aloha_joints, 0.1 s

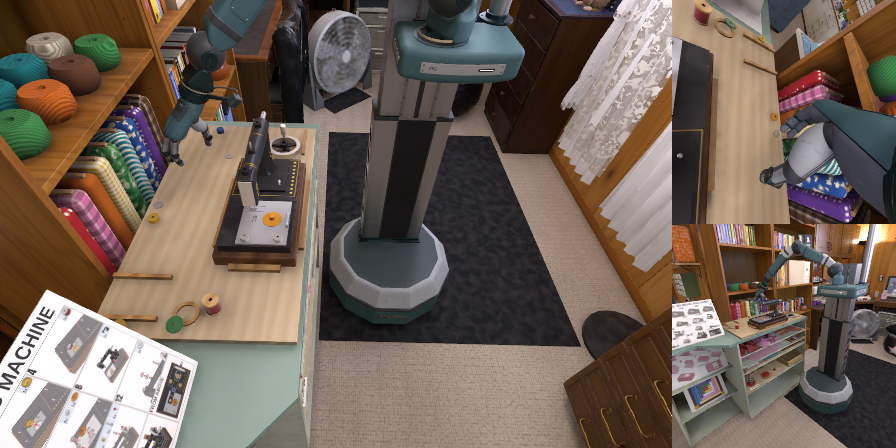R joints 66 54 80 16 -24, 329 -604 1048, -26 -3 -96, 68 -71 -17, 66, tips 15 7 125, 21 87 126, 4 87 126. Torso joints 838. Base. Camera 1044 -268 1606, -66 1 -75, -1 100 2
[1.150, 0.948, 1.397, 0.280, -0.427, 0.69, 0.015, 0.007, 0.125, 0.021, 0.087, 0.126, 0.004, 0.087, 0.126, 0.838, 0.000, 0.000, 0.000]

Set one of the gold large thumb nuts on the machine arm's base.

[1.166, 0.979, 1.389, 0.215, -0.281, 0.68, 0.015, 0.007, 0.125, 0.021, 0.087, 0.126, 0.004, 0.087, 0.126, 0.837, 0.000, 0.000, 0.000]
